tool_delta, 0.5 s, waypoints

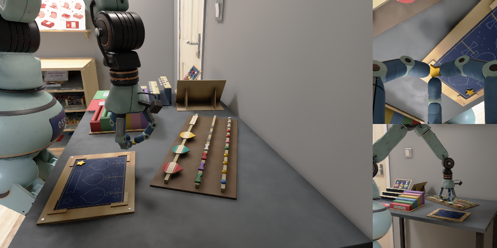R -128 269 490, 1 100 1, -92 1 -39, 15, tips 0 -15 132, 13 8 133, -13 7 132. Base. Camera 336, 1 40 92, 100 -2 0

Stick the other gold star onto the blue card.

R557606511500501567486t500501499i494497496m505498497 B500500500
